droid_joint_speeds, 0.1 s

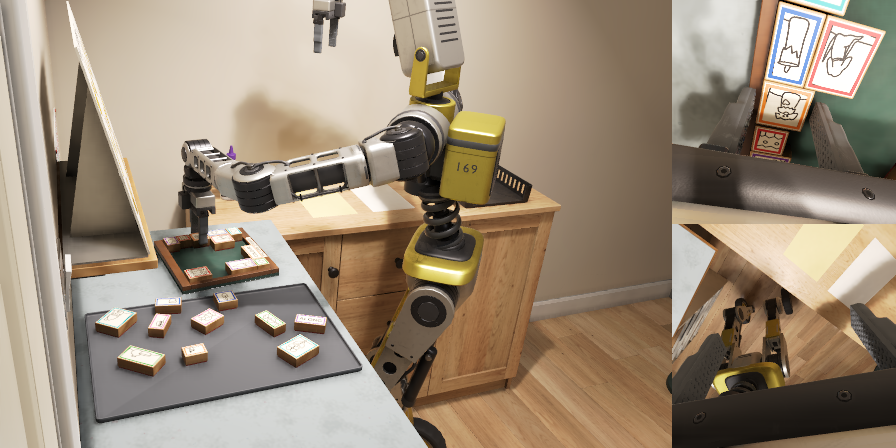R joints -24 140 54 84 -45 107 -144, 387 -253 451, 0 0 -100, 0 -100 0, 110. L joints 72 28 -79 71 -106 87 -91, 538 172 38, 0 0 -100, -74 67 0, 49. Torso joints 453. Base. Camera -180 1444 756, 25 -87 -42, -95 -31 7

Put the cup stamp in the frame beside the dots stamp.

[0.00, 0.00, 0.00, 0.00, 0.00, 0.00, 0.00, 0.00, 0.08, 0.03, 0.03, 0.07, 0.05, 0.09, 0.03, 0.50, 0.000, 0.000, 0.000, 0.00]
